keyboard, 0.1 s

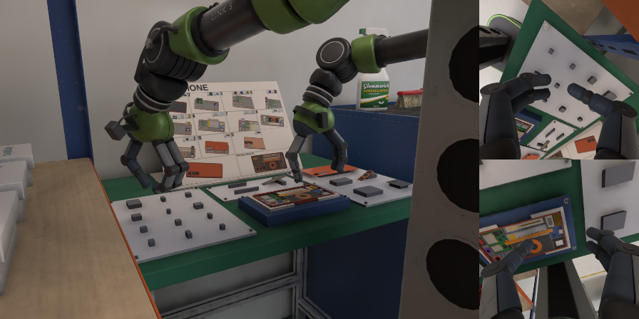R 169 201 740, 13 99 5, 93 -14 33, 81, tips 0 -50 146, 12 49 146, -12 49 146. L -151 186 572, 0 100 0, -84 0 55, 22, tips 0 20 130, 12 -19 131, -12 -19 131. Base. Camera 271, 0 23 97, 100 2 0

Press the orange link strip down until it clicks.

R> d5 f2 w2
